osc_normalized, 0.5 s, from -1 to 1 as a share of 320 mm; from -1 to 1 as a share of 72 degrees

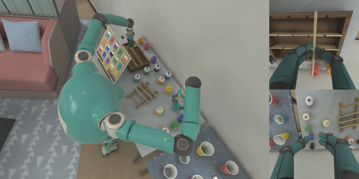R 440 -264 1109, -1 -1 -100, 0 100 -1, 25, tips 0 -21 145, 12 20 147, -12 20 147. L 526 505 898, 6 -7 -100, 8 99 -6, 0, tips 0 8 145, 12 -8 146, -12 -8 146. Base. Camera -72 -479 1970, 32 42 -85, 87 -48 9

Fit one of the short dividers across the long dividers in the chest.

[0.000, 0.000, 0.000, 0.000, 0.000, 0.000, 0.61, 0.000, 0.000, 0.000, 0.000, 0.000, 0.000, 0.000, 0.000, 0.000, 0.001, 0.091, -0.039, -0.002, -0.002, 0.035, 1.00, 0.000, 0.000, 0.000, 0.000, 0.000, 0.000, 0.000, 0.000, 0.000, 0.000, 0.000, 0.000]
